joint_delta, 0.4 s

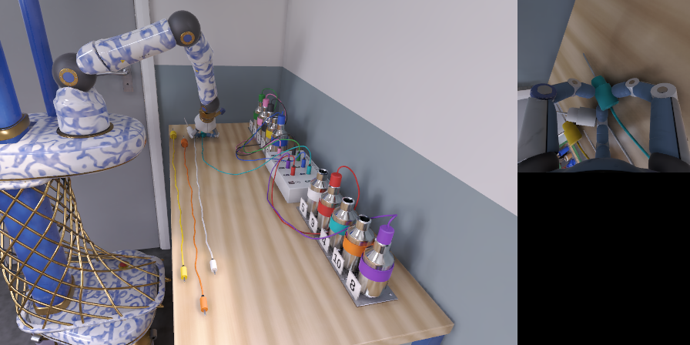R joints 6 62 32 107 53 17 44, 450 315 11, -5 66 -75, 5 -75 -66, 28, tips 0 -22 131, 19 10 132, -20 8 131. Torso joints 557. Base. Camera 319 -1066 559, 25 85 -47, 97 -25 6

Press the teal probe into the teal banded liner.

R502482501510502504507484t500506498i490495495m511497495 B500500500
